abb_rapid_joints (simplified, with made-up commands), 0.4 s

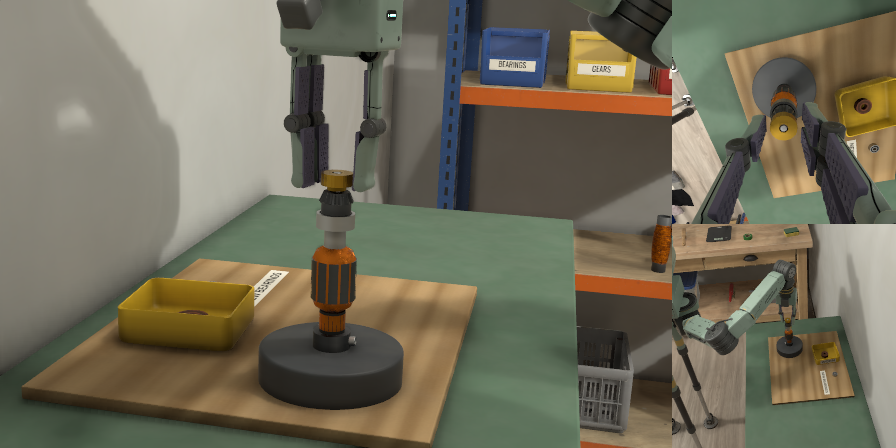R joints 61 109 -68 102 -66 106 -29, 669 -46 1019, 0 0 -100, 97 -22 0, 35. Torso joints 606. Camera 502 691 1160, 21 -95 -24, -97 -23 3
MoveAbsJ [61.2,108.6,-68.2,102.2,-66.0,106.1,-29.0], v10, fine, tool0;
g_MoveTo 35.1;
Set_torso [606.2];

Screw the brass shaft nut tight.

MoveAbsJ [61.5,108.6,-68.2,102.3,-65.9,105.7,-81.3], v10, fine, tool0;
